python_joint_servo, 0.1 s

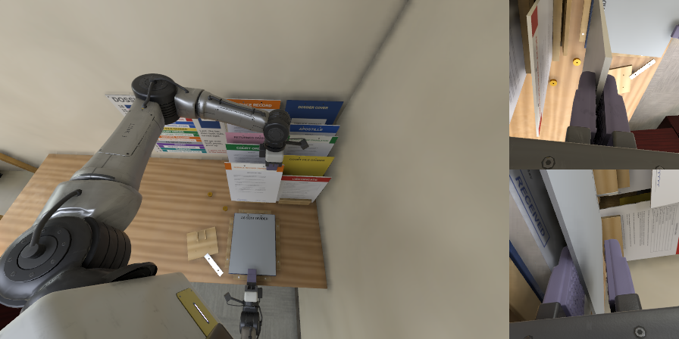R joints -29 -4 -21 63 -29 46 -85, 163 19 49, 77 63 -9, 7 6 100, 21. L joints 82 46 -96 106 93 -79 8, 474 198 410, -16 -12 -98, -76 -62 20, 4. Torso joints 599. Base. Head 42 62. Camera 208 43 949, 35 31 -88, 67 -74 0
right.servo_j([-0.503, -0.062, -0.364, 1.102, -0.509, 0.811, -1.479])
right.gripper.move(0.021)
left.servo_j([1.438, 0.810, -1.672, 1.855, 1.627, -1.380, 0.141])
left.gripper.move(0.004)
torso.move(0.599)
base.move(0.000, 0.000, 0.000)
head.move(0.732, 1.081)

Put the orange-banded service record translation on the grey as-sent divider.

right.servo_j([-0.520, -0.054, -0.365, 1.125, -0.515, 0.775, -1.473])
right.gripper.move(0.022)
left.servo_j([1.440, 0.781, -1.608, 1.789, 1.810, -1.426, 0.086])
left.gripper.move(0.000)
